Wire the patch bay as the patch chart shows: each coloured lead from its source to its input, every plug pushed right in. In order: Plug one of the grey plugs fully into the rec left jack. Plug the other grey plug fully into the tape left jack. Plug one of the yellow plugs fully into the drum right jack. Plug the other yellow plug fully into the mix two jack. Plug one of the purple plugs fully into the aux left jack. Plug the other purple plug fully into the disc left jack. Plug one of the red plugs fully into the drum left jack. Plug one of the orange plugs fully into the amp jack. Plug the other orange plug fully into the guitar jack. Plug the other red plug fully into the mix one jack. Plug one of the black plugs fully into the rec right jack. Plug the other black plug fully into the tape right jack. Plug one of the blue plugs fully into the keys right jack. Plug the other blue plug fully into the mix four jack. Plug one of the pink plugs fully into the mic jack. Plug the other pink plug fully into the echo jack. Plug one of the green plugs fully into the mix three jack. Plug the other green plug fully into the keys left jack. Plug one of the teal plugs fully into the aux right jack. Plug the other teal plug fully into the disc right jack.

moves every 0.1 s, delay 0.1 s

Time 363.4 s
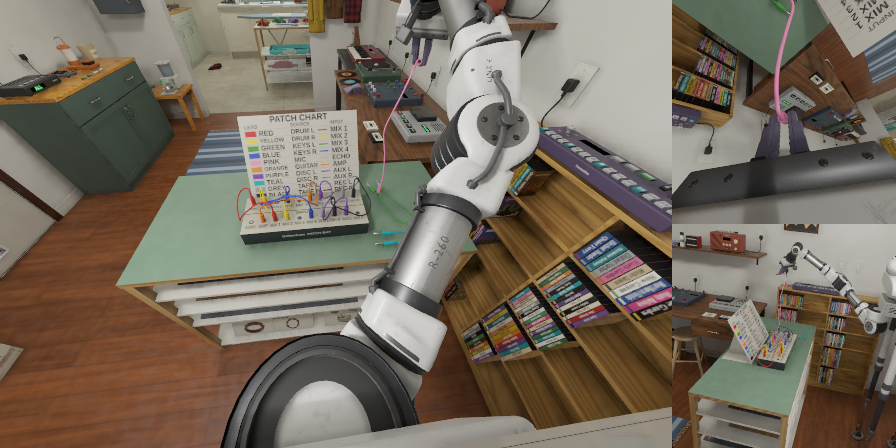C548 R553539421525582552410500544013e542536313

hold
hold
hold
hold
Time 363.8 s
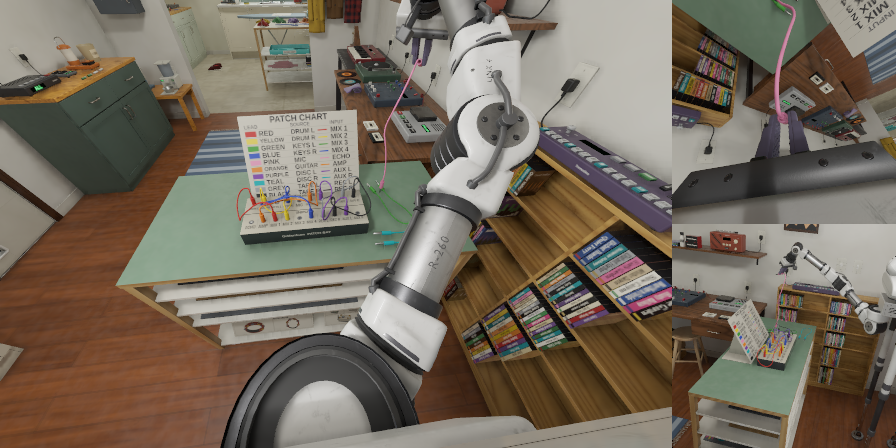C548 R553539421525582552410500544013e542536313

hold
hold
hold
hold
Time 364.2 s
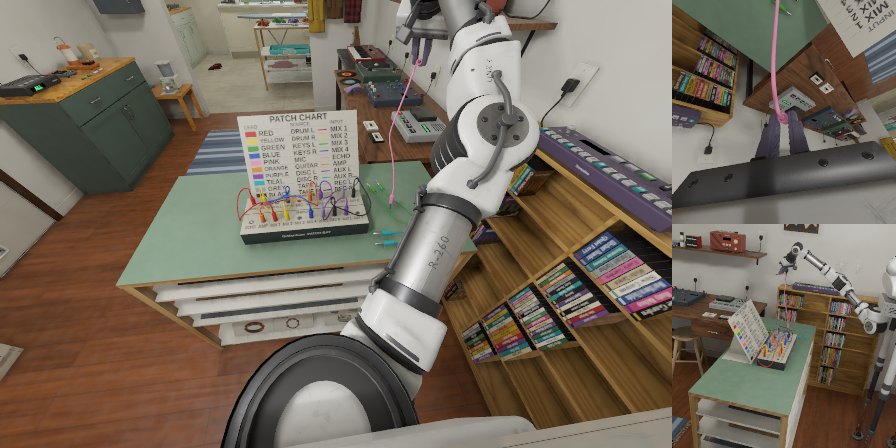C548 R553539421525582552410500544013e542536313

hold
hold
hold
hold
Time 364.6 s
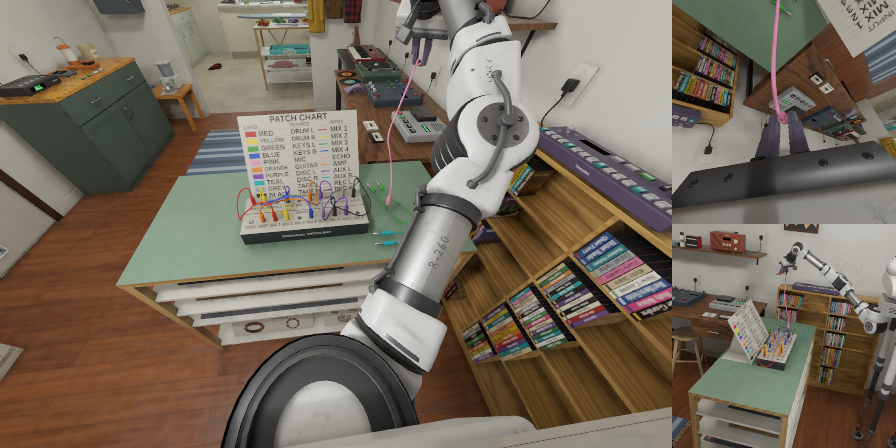C548 R553539421525582552410500544013e542536313

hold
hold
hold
R501497492505507506500
